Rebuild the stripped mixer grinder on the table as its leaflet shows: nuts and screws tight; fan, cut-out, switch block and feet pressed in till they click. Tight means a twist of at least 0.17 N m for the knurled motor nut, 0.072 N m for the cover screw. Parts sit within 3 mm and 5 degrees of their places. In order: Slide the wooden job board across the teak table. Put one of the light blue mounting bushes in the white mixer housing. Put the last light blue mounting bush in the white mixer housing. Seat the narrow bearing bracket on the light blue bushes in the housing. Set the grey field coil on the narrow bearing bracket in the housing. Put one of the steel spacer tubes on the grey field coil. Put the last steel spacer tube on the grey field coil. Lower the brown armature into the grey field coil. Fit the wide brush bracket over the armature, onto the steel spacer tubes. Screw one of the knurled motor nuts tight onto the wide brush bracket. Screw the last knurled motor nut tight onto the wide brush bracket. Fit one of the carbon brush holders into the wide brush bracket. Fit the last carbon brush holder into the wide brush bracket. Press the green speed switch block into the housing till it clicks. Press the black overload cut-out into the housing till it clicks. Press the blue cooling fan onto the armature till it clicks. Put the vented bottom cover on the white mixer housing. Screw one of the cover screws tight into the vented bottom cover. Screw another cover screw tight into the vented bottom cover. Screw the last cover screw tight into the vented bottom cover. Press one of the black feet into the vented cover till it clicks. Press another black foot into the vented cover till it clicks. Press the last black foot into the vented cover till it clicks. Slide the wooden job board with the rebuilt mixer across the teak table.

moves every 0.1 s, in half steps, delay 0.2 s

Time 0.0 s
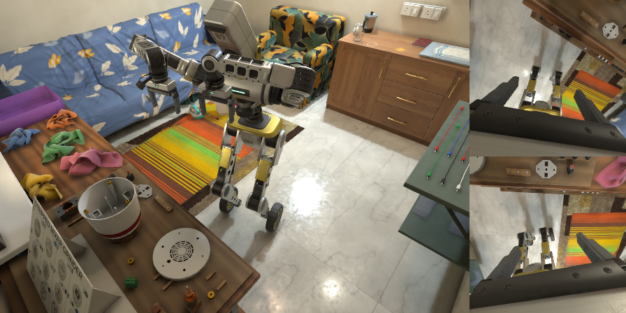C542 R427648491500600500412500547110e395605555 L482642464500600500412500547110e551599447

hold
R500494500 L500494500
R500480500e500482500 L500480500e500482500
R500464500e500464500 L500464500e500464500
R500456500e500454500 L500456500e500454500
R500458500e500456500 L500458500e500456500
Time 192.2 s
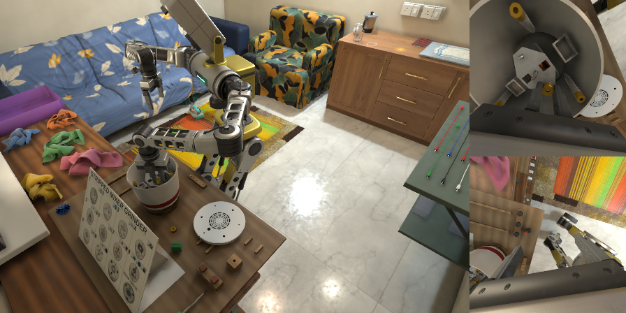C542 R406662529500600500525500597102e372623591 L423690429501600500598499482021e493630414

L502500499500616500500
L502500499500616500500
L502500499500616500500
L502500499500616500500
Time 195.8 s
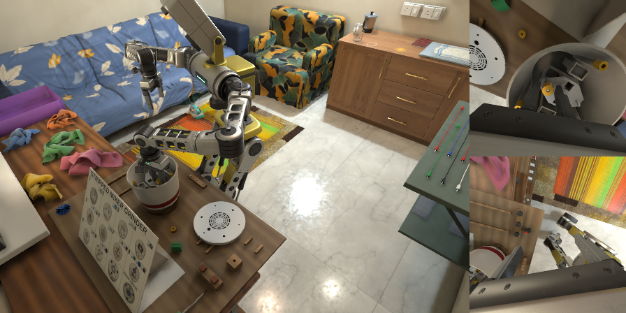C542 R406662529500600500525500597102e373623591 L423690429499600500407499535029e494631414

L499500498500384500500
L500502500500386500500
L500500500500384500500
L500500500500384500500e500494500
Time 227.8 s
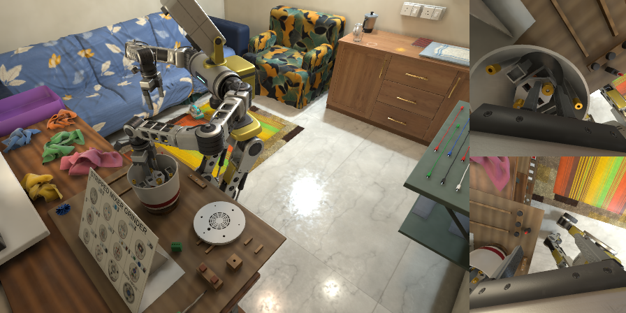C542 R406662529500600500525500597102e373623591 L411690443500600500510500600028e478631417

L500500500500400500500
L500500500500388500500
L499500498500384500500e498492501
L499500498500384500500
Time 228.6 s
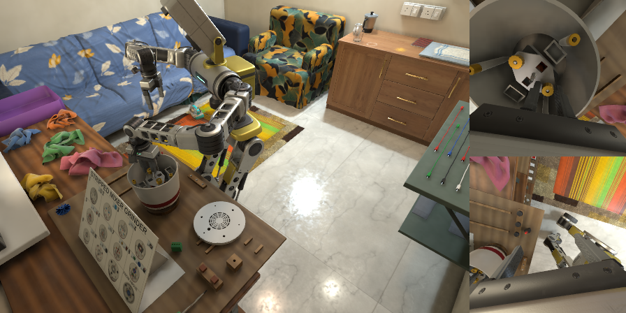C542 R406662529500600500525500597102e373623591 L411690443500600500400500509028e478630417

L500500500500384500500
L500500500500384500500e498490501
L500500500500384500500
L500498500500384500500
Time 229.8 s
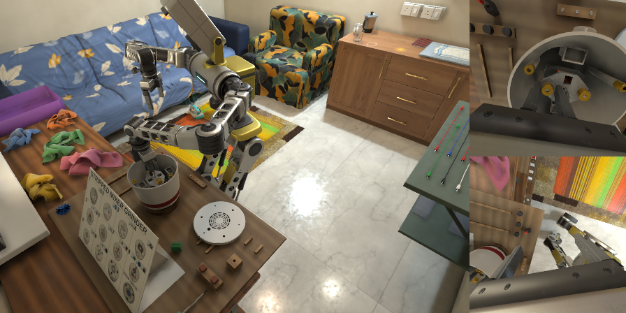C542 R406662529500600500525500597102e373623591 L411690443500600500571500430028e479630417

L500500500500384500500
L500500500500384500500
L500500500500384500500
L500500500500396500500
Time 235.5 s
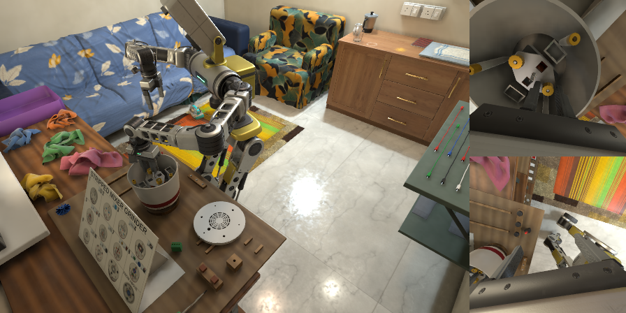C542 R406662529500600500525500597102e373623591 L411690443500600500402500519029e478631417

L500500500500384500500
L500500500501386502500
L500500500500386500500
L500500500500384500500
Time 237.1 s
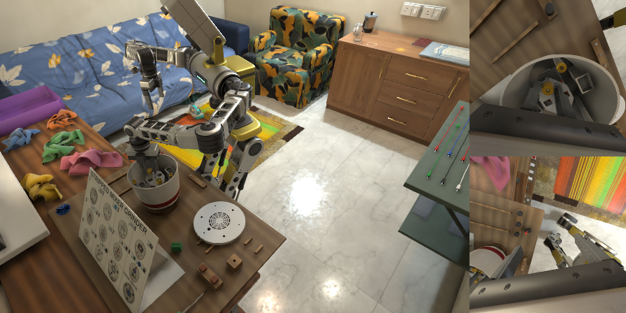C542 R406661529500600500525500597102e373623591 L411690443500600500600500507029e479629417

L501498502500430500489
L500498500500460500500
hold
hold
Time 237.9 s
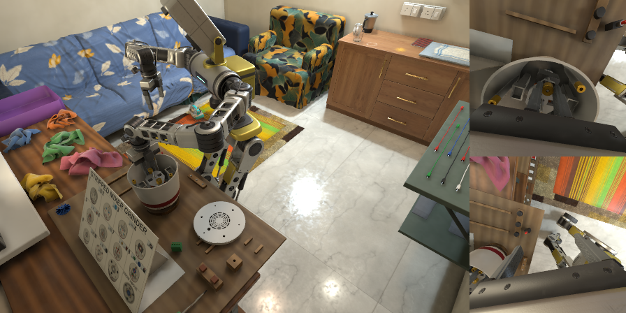C542 R406662529500600500525500597102e373623591 L411690443500600500569500572021e478629417

L500500500500608500500
L500500500499614498500
L500500500499616498500e500498500
L500500500500616500500
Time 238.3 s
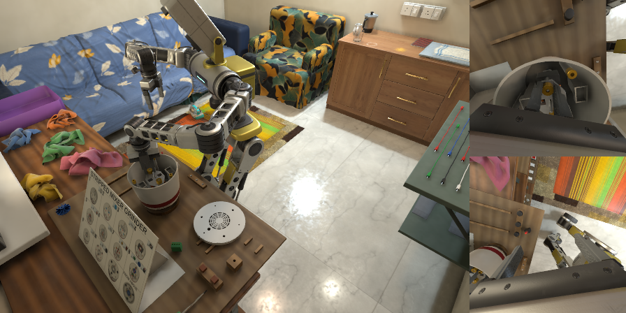C542 R406662529500600500525500597102e373623591 L411690443500600500598500519021e479629417

L500500500500616500500
L500500500500616500500
L500500500500616500500e500500500
L500500500500616500500
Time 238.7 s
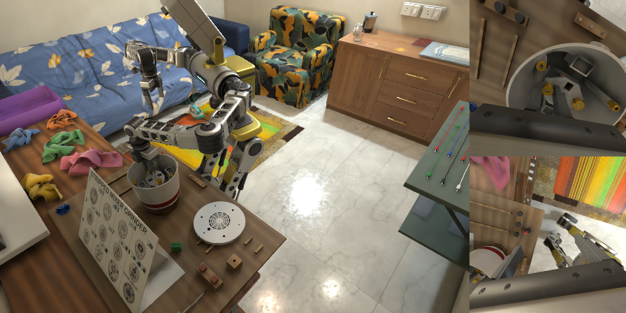C542 R406662529500600500525500597102e373623591 L411690443500600500579500439021e478630417

L500500500500616500500
L500500500500616500500
L500502500500616500500e498496501
L500502500500616500500
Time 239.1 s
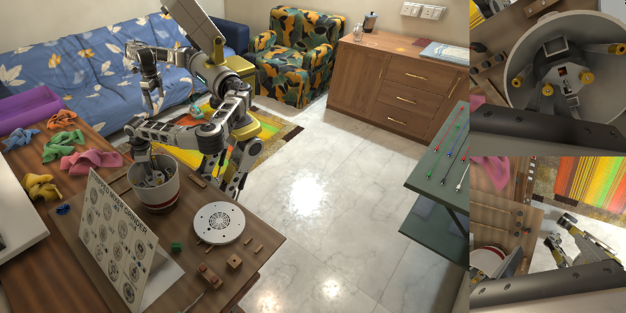C542 R406662529500600500525500597102e373623591 L411690443500600500495500400021e479630417

L500502500500616500500
L500502500500616500500
L500502500500616500500
L500502500500616500500
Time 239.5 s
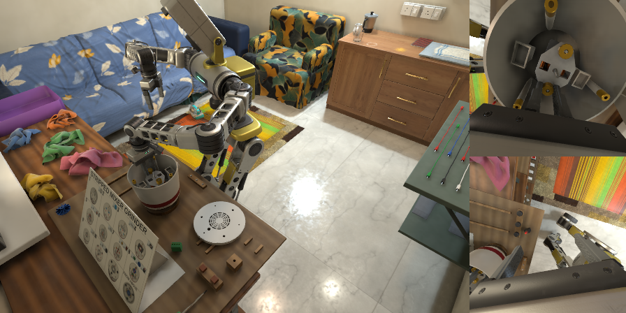C542 R406662529500600500525500597102e373624591 L411690443500600500428500430021e479630417

L500502500500616500500e500498500
L500502500500616500500
L500502500500616500500
L500502500500616500500
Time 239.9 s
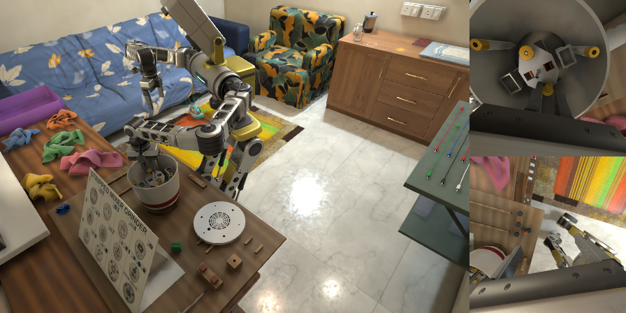C542 R406661529500600500525500597102e373623591 L411690443500600500400500508021e479631417

L500502500500616500500
L500502500500616500500
L500502500500612500500e498496501
L500502500500594500500
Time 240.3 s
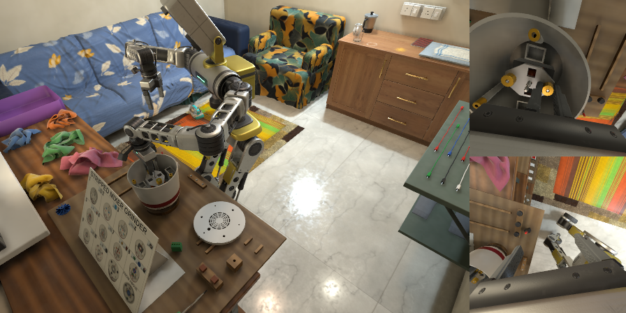C542 R406662529500600500525500597102e373623591 L411690443500600500441500581021e479631417

L500502500500570500500
L500502500500540500500
hold
hold
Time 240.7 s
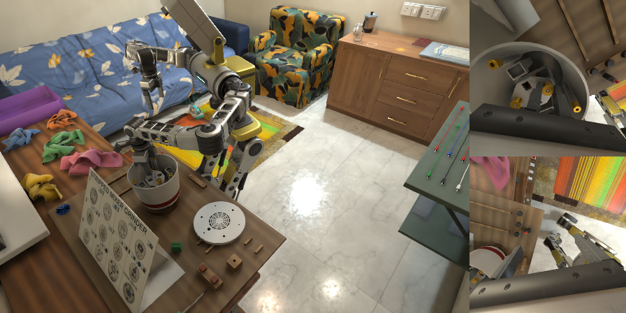C542 R406662529500600500525500597102e373623591 L411690443500600500505500600021e478631417

hold
L500502500500500500508
hold
hold
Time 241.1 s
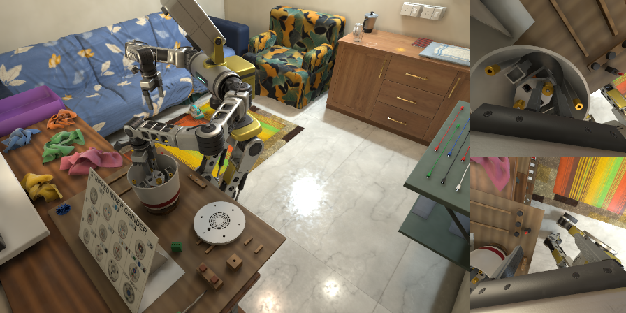C542 R406662529500600500525500597102e373623591 L411690443500600500512500599021e478631417

hold
L500498500500480500500
L500498500500450500500
L500498500500420500500
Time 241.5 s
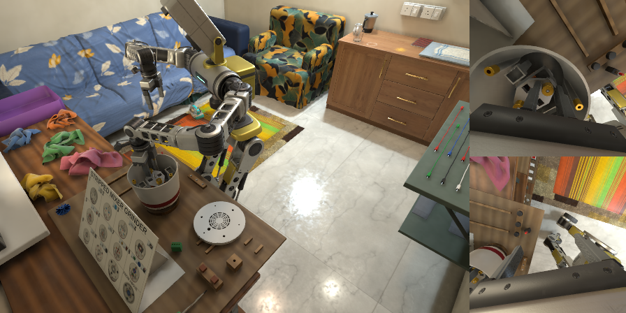C542 R406662529500600500525500597102e373623591 L411691443500600500511500599029e478631417

L500500500500398500500
L500500500500388500500
L500500500500384500500e500496500
L500500500500384500500
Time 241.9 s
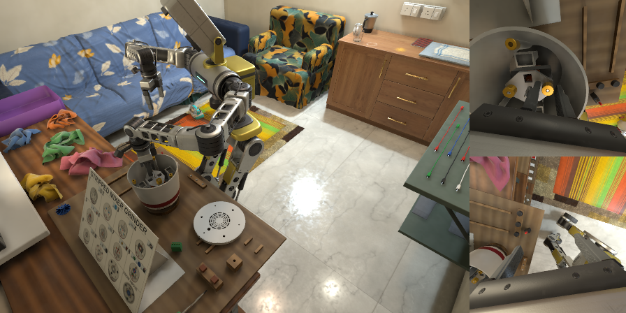C542 R406662529500600500525500597102e373623591 L411690443500600500451500587029e479631417

L500500500500384500500
L500500500500384500500
L500500500500384500500e498494501
L500500500500384500500
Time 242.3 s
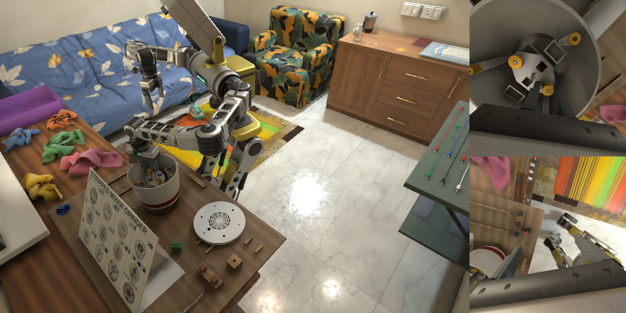C542 R406662529500600500525500597102e373623591 L411690443500600500402500520029e479631417

L500500500500384500500
L500498500500384500500
L500500500500384500500
L500500500500384500500e498492501
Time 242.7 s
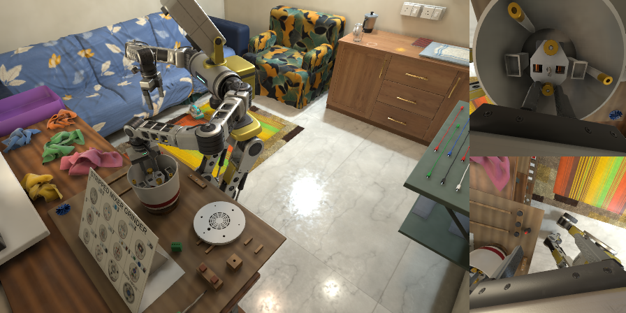C542 R406662529500600500525500597102e373623591 L411690443500600500421500439029e478630417

L500500500500384500500
L500500500500384500500
L500500500500384500500
L500500500500384500500
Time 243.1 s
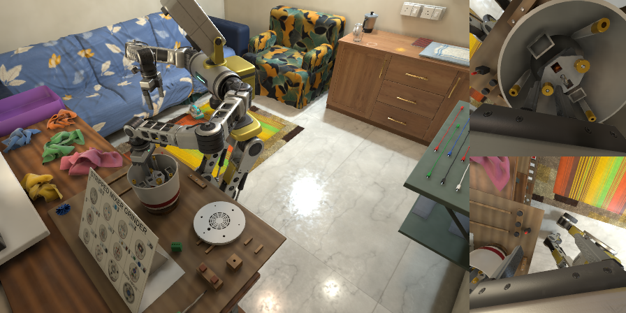C542 R406662529500600500525500597102e373623591 L411690443500600500494500400029e478629417

L500500500500384500500
L500500500500384500500
L500500500500384500500e498490501
L500500500500384500500
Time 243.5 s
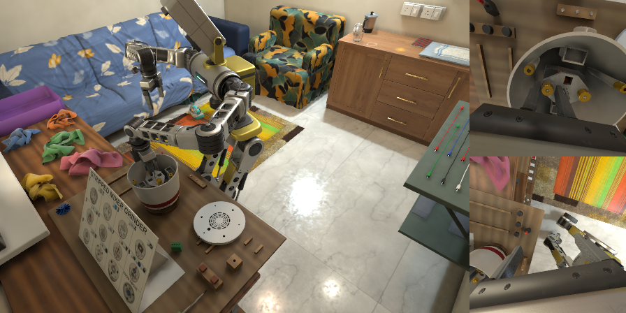C542 R406662529500600500525500597102e373623591 L411690443500600500579500438029e479630417

L500500500500384500500
L500500500500384500500
L500500500500384500500
L500500500500396500500
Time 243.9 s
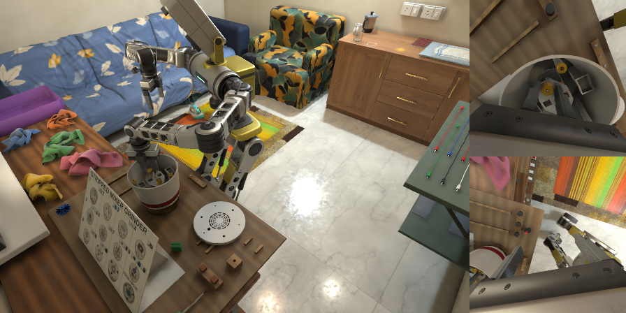C542 R406662529500600500525500597102e373623591 L411690443500600500600500508029e479629417

L500500500500416500500
L500500500500446500489
L500500500500476500500
hold
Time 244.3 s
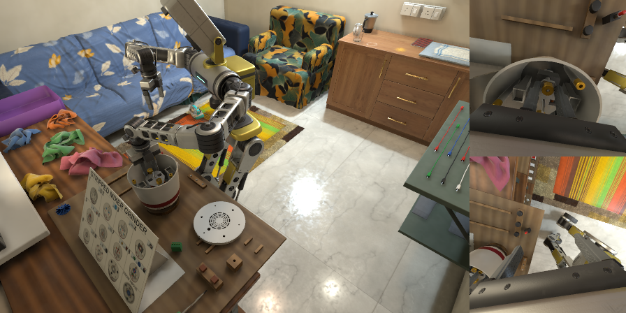C542 R406662529500600500525500597102e373623591 L411690443500600500569500572021e479629417

hold
L500500500500518500500
L500500500500550500500
L500500500499580498500e500498500
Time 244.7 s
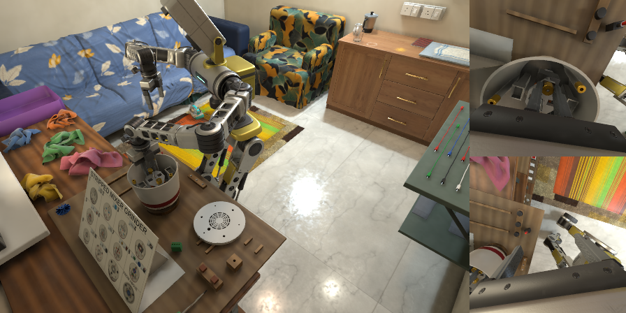C542 R406662529500600500525500597102e373623591 L411690443500600500568501573021e479629417

L500500500499600498500
L500500500500612500500
L500500500500616500500
L500500500500616500500e500498500
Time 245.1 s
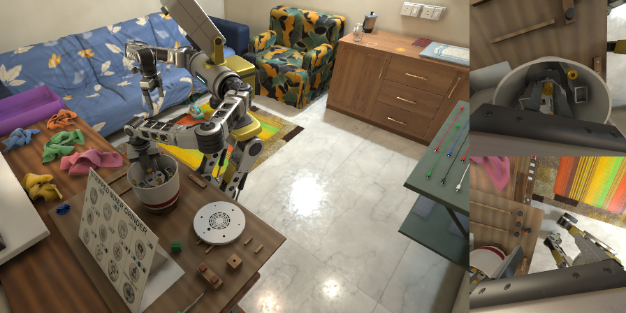C542 R406662529500600500525500597102e373623591 L411690443500600500600500509021e479630417

L500500500500616500500
L500500500500616500500
L500500500500616500500
L500500500500616500500
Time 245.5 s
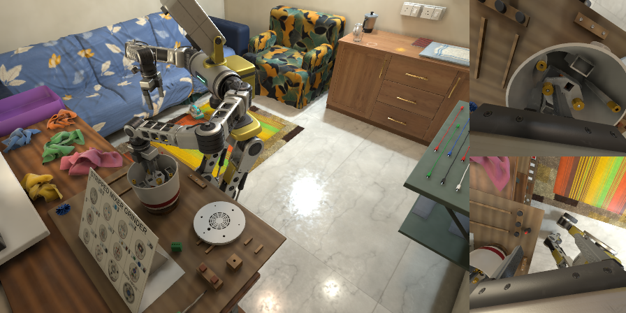C542 R406662529500600500525500597102e373623591 L411690443500600500579500439021e479629417

L500500500500616500500e498494501
L500500500500616500500
L500500500500616500500
L502500499500616500500
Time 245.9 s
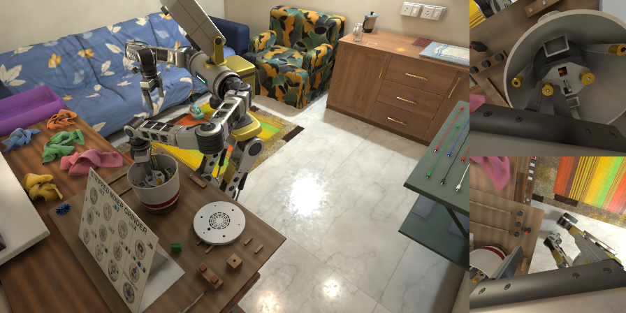C542 R406662529500600500525500597102e373623591 L411690443500600500506500400021e479630417

L502500499500616500500
L502500499500616500500
L502500499500616500500
L502500499500616500500e500498500
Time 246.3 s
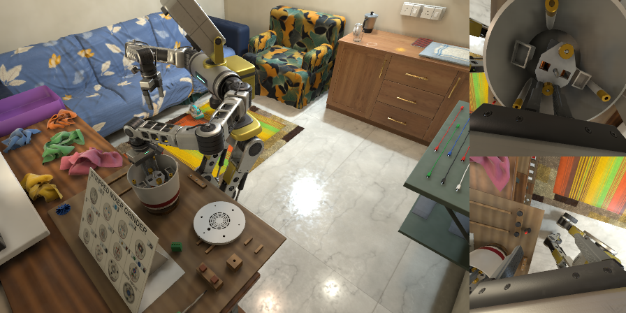C542 R406662529500600500525500597102e373623591 L411690443500600501429500430021e479630417

L502500499500616500500
L500502500498614501500
L500502500498614501500
L500502500500616500500
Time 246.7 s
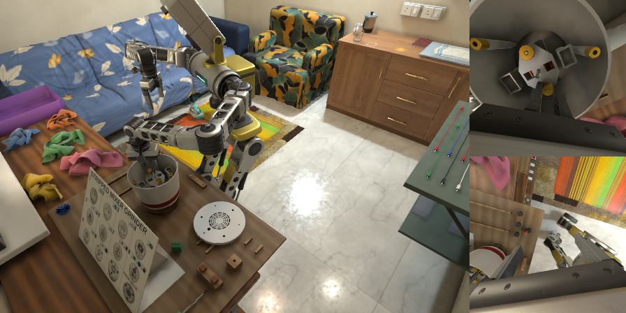C542 R406662529500600500525500597102e373623591 L411690443500600501400500507021e478631417

L502502499500616500500e498498501
L500502500500616500500
L500502500499616498500
L500502500499606498500
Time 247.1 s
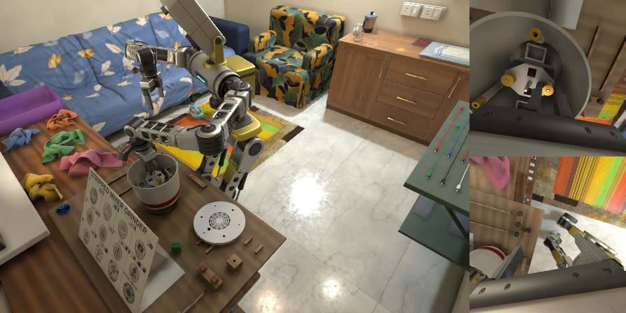C542 R406662529500600500525500597102e373623591 L411690443500600500440500580021e479631417

L500500500500584500500
L500500500500556500500
L500500500500526500500
hold
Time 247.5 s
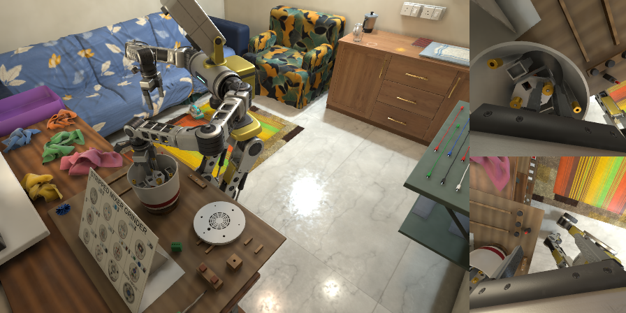C542 R406662529500600500525500597102e373623591 L411690443500600500505500600021e478631417

hold
L500500500500500500510
L500500500500500500508
hold
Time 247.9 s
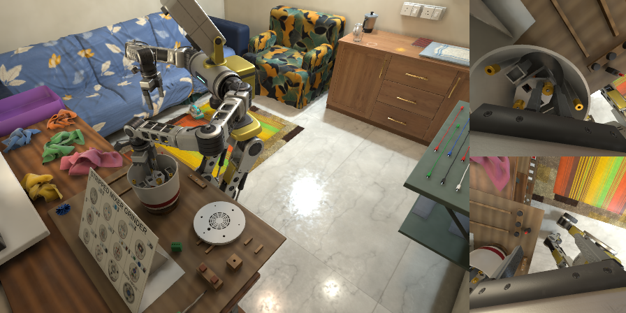C542 R406662529500600500525500597102e373623591 L411690443500600500511500599021e478631417

hold
L500500500500494500500
L500500500500466500500
L500500500500432500500e498492501
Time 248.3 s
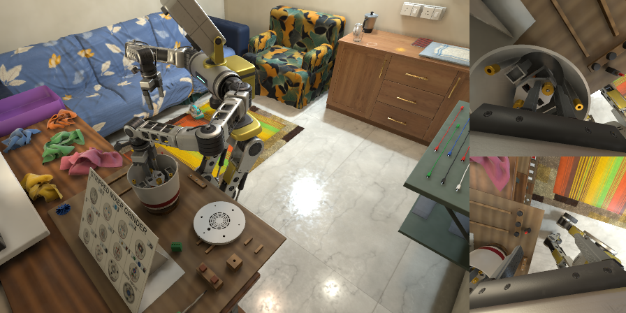C542 R406662529500600500525500597102e373623591 L411690443500600500510500600029e478631417

L500500500500404500500
L500500500500390500500
L500500500500382500500
L500500500500380500500
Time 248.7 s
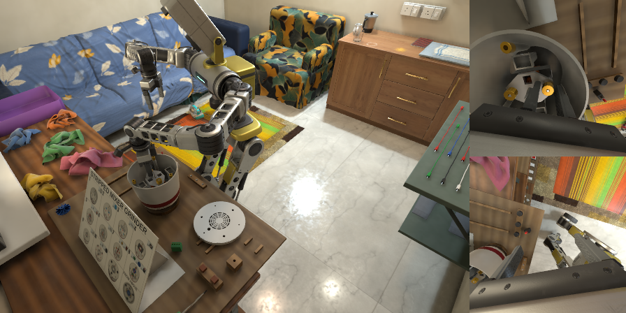C542 R406662529500600500525500597102e373623591 L411690443500600500458500591029e478631417

L500500500500382500500
L500500500500382500500e500496500
L500500500500380500500
L500500500500380500500
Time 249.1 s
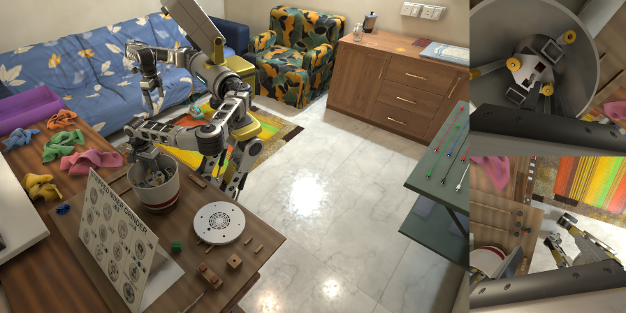C542 R406662529500600500525500597102e373623591 L411690443500600500403500526029e478631417

L500502500500382500500
L499500498500382500500e500496500
L500500500500380500500
L500500500498380501500
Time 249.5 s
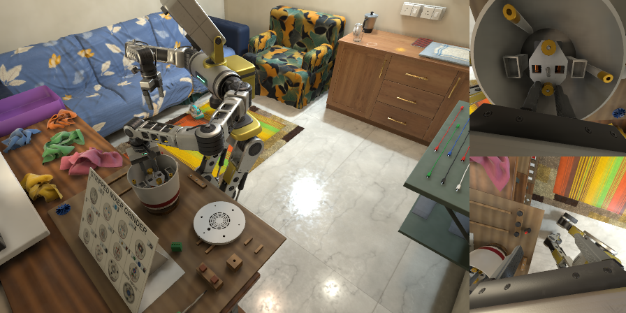C542 R406662529500600500525500597102e373623591 L411691443500600500418501442029e478631417

L500500500500382500500
L500498500500386500500e498496501
L500500500500402500500
L500500500500426500471
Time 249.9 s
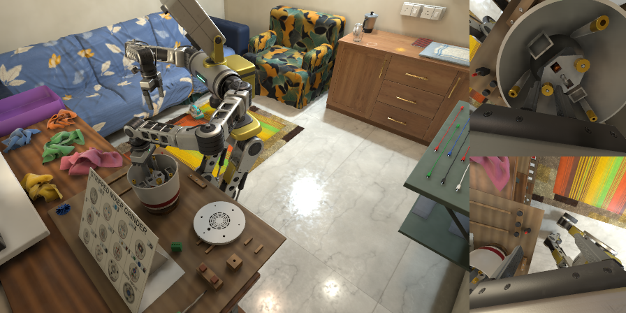C542 R406662529500600500525500597102e373623591 L411690443500600500492500400029e478631417

L500500500500460500500
L500500500500486500500
hold
L500500500500506500500
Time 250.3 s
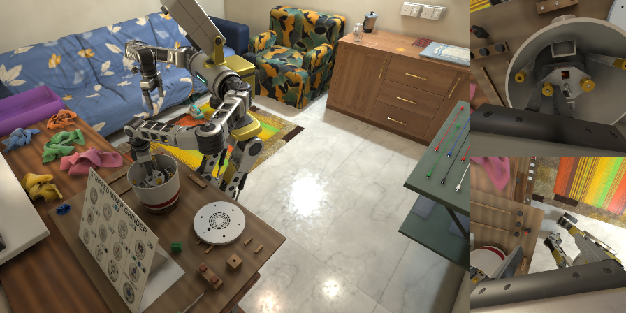C542 R406661529500600500525500597102e373623591 L411690443500600500536500407020e478630417

L500500500500532500500
L500500500500562500500
L500500500500586500500
L500500500500600500500e498492501
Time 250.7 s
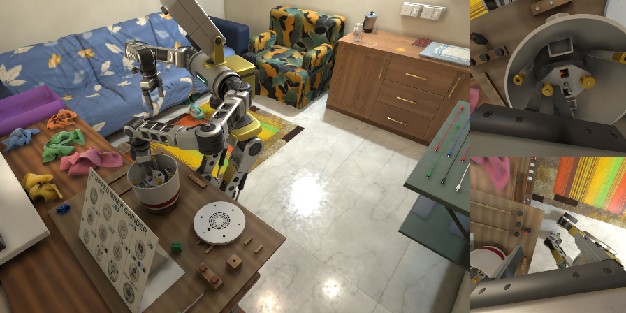C542 R406662529500600500525500597102e373623591 L411691443500600500521500402020e478630417

L500500500500606500500
L500500500500606500500
L500500500500608500500
L500500500500608500500
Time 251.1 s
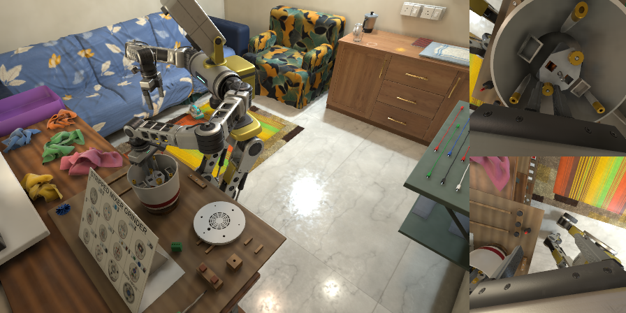C542 R406662529500600500525500597102e373623591 L411691443500600500450500413020e478630417

L500500500500608500500
L500500500500608500500
L500500500500608500500
L500500500500608500500e500498500
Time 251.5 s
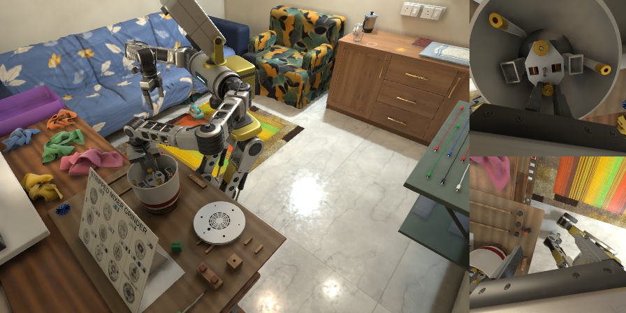C542 R406662529500600500525500597102e373623591 L411691443500600500401500484020e478631417

L500500500500608500500
L500500500500608500500
L500500500500606500500
L500500500500604500500
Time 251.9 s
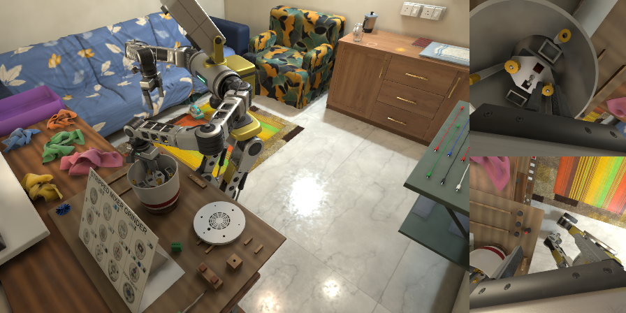C542 R406662529500600500525500597102e373623591 L411691443500600500414500551020e478631417

L500500500500588500500
L500500500500568500500
L500500500500538500500
L500500500500514500500
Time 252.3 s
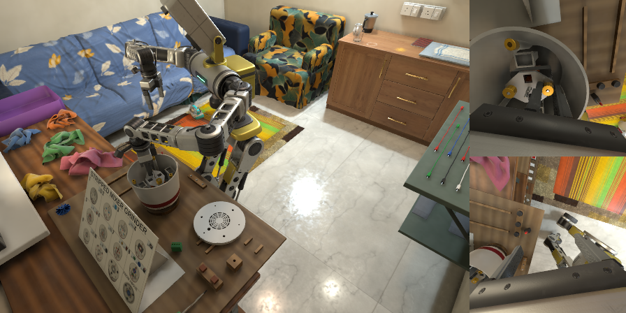C542 R406662529500600500525500597102e373623591 L411691443500600500466500594021e478632417

hold
hold
L500500500500520500500e498494501
L500500500500536500500
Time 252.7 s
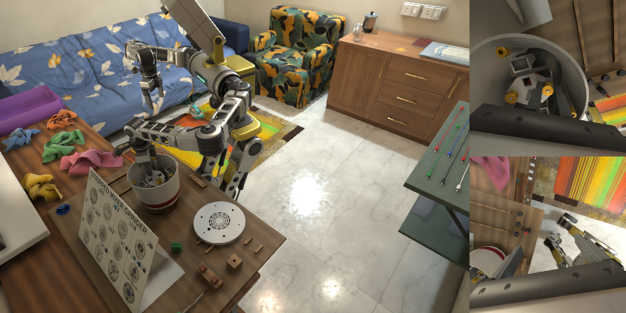C542 R406662529500600500525500597102e373623591 L411691443500600500476500597020e478632417

L502500499500528500500
L502500499500512500500
hold
L500500500
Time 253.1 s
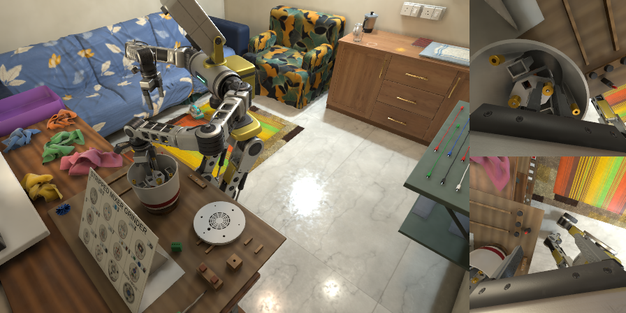C542 R406662529500600500525500597102e373623591 L411691443500600500493500600020e479631417

L500500500500500500510
L500500500500500500508
hold
hold
